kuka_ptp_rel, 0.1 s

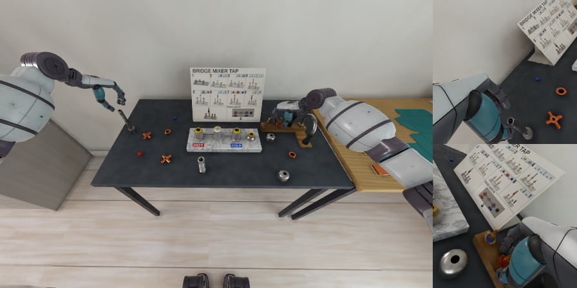R joints 71 50 -46 84 69 -56 -11, 824 -349 831, 0 0 -100, 86 52 0, 35, tips 22 30 154, 34 86 155, 9 85 155. L joints 65 58 -23 88 70 -72 -11, 784 502 975, 0 0 -100, -93 36 0, 34, tips 21 -31 153, 34 -85 155, 9 -85 154. Torso joints 457. Base. Head 1 52. Camera 203 1 1408, 62 1 -78, 2 -100 0

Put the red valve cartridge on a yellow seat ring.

R: GRIP(26.1)
R: SET_thumb({thumb_x -0.9, thumb_y 2.4, thumb_z 0.0})
R: SET_index({index_x 0.0, index_y -2.4, index_z 0.1})
R: SET_middle({middle_x 0.0, middle_y -1.5, middle_z 0.0})
L: GRIP(34.2)
